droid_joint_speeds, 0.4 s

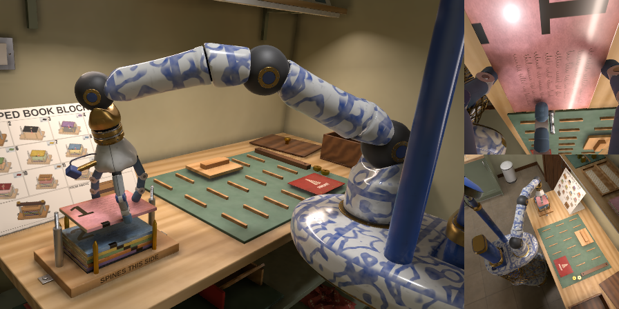R joints -58 58 -12 50 1 86 85, 431 429 129, -2 -27 -96, 82 -56 14, 95, tips 0 -67 147, 73 42 144, -13 8 147. Torso joints 523. Base. Camera -265 873 508, 64 -71 -31, -72 -69 8

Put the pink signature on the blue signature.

[-0.01, 0.07, 0.01, 0.05, 0.01, -0.12, 0.02, 0.44, 0.000, 0.000, 0.000, 0.000, 0.000, 0.000, 0.000, 0.000, 0.000, 0.000, 0.000, 0.000, 0.000]
